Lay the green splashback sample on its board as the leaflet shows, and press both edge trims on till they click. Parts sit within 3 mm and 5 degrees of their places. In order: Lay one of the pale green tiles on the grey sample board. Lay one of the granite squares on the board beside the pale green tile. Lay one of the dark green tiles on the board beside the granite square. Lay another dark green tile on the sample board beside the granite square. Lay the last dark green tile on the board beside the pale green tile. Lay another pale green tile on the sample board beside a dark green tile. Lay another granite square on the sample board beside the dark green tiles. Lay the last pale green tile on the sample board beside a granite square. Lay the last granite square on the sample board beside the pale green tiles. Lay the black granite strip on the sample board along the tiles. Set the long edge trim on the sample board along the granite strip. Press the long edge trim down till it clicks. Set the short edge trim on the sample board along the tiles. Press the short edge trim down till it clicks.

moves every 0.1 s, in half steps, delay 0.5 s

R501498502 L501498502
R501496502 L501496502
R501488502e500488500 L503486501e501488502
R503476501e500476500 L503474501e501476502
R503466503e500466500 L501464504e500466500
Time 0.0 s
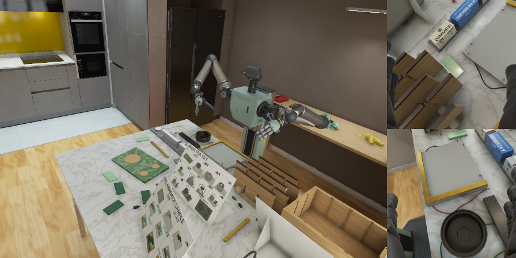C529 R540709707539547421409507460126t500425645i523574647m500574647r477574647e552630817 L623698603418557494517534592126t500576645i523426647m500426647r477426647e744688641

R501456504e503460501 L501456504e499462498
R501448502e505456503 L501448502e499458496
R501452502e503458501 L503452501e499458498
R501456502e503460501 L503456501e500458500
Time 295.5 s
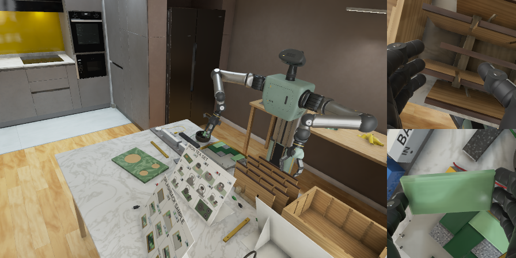C529 R544737665462591482517526595098t500439645i523555647m500555647r477555646e561644746 L652714527476590464424506564062t500541645i523461647m500461647r477461647e738636535

B485468534
B481459542
B478452550
B476446556
B475442560
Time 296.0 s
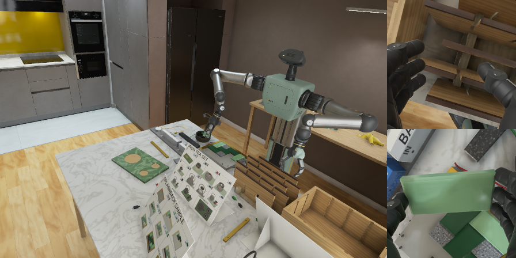C529 R544738664462591482515526596098t500439645i523555647m500555647r477555646e559644746 L654715528477590463422505563062t500541645i523461647m500461647r477461647e741636539

B475440562
B475439564
B474439564
B475442560
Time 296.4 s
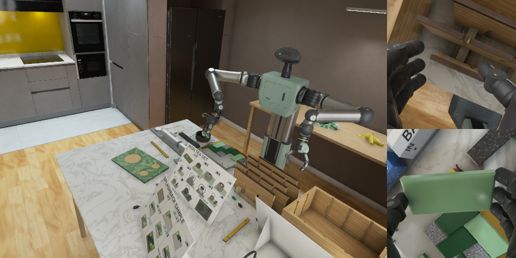C529 R542737665464590477503526597098t500439645i523555647m500555647r477555646e546644748 L668714544481590460415506553062t500541645i523461647m500461647r477461647e752635564

B477447556
B479453550
B481459543
B485468534
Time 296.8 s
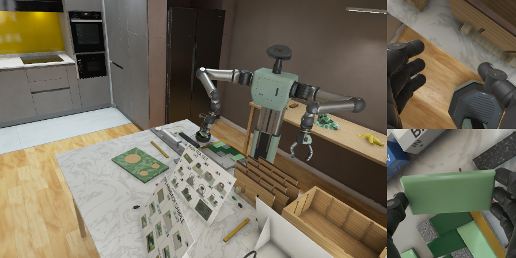C529 R538737665470591470484526595098t500439645i523555647m500555647r477555646e527644746 L685714569489590458407505536062t500541645i523461647m500461647r477461647e764636605

B489476525
B494486515
hold
hold
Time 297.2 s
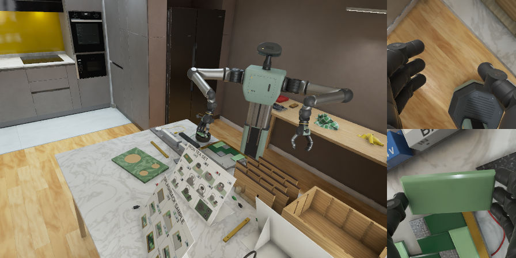C529 R535737664475591465468526591098t500439645i523555647m500555647r477555646e510644742 L696714596497590456402506519062t500541645i523461647m500461647r477461647e768636644

hold
hold
hold
hold
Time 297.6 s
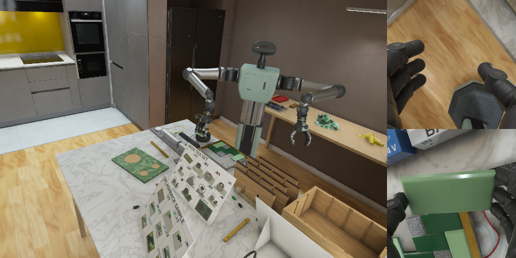C529 R533738663478591464461526588098t500439645i523555647m500555647r477555646e503644739 L699714608500590456401506512062t500541645i523461647m500461647r477461647e768636662

hold
hold
hold
hold
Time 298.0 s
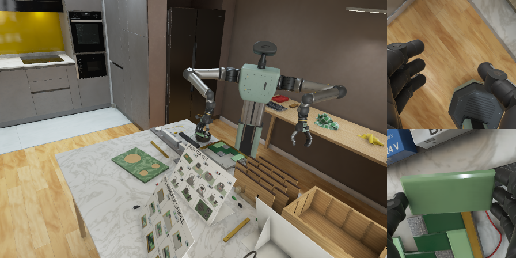C529 R534738662478591464461526588098t500439645i523555647m500555647r477555646e503644739 L700715607500590456401505511062t500541645i523461647m500461647r477461647e768636662

R511496496501492502500
R521494489502482506500
R533494480501474508500
R540494474501468510500t500522500m500487501r500486501
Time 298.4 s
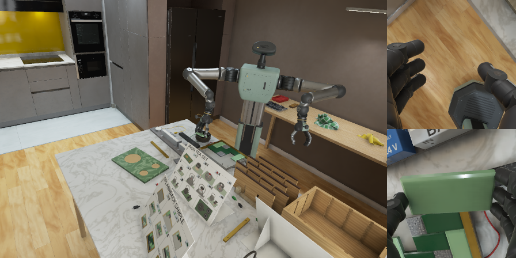C529 R533738663478591464461526588098t500439645i523555647m500555647r477555646e503644739 L700714608500590456401506511062t500541645i523461647m500461647r477461647e768636662

R544494473503466509500
R544492473503466509500
R542492473503464509500
R542492473501464510500
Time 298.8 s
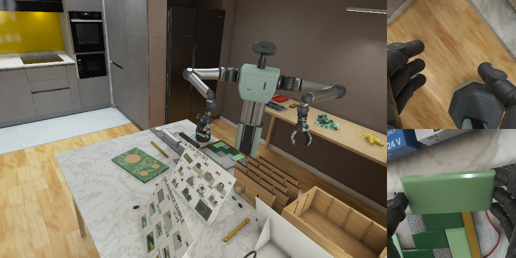C529 R536737661479590463455524586098t500439645i523555647m500555647r477555646e503644737 L700714608500590456401506511062t500541645i523461647m500461647r477461647e768636662

R542492475501466510500e517488456
R542494475501466510500e518490458
R542496473501466510500
R542498473503466509500
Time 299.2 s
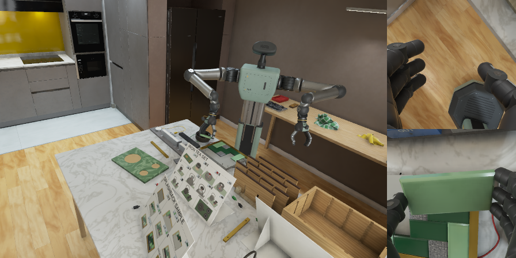C529 R545736655482590460433519572098t500439645i523555647m500555647r477554647e505643728 L700714607500590456401506511062t500541645i523461647m500461647r477461647e768636662

R542498473502466512500
R541498471502466512500
R542500473501466510500
R542502473501466510500
